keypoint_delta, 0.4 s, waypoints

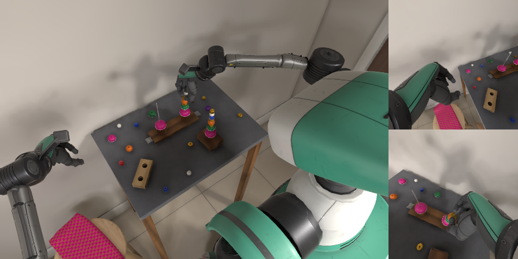R -44 715 664, -17 95 -28, -58 13 81, 6, tips 18 31 106, 18 60 108, 7 44 68, -10 41 61, -21 40 55. L -321 620 371, 34 91 26, 59 1 -81, 13, tips 15 -27 124, 15 -66 125, 6 -44 74, -10 -40 66, -22 -39 59. Base. Camera 841, -1 81 59, 100 1 0

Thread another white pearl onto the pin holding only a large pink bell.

R500500500506498491494501508t500494500i499508500m500500504r500499503l500500502 L500500500t500500500i499500500m500500500l500500500 B500500500
